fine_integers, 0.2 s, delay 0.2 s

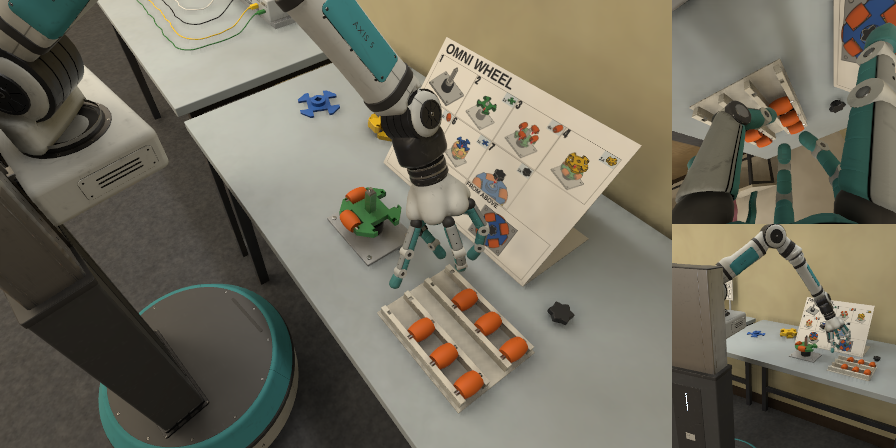R 429 -529 104, -3 -50 -87, 4 -87 50, 40, tips 0 -28 147, 112 -36 130, 16 23 147, -16 23 147, -109 -35 133. Base. Camera 16 -723 711, 40 49 -77, 73 -68 -5
42880,-52918,10411,26214,400,-464,4017,0,-2813,14690,11161,-3611,13039,1638,2270,14682,-1618,2301,14704,-10905,-3536,13268,0,0,0

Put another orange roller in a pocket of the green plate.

42445,-55246,6601,26125,-1962,-1168,4034,0,-2855,14699,11365,-3679,12830,1604,2281,14680,-1659,2337,14704,-11274,-3646,12894,-2,3,1
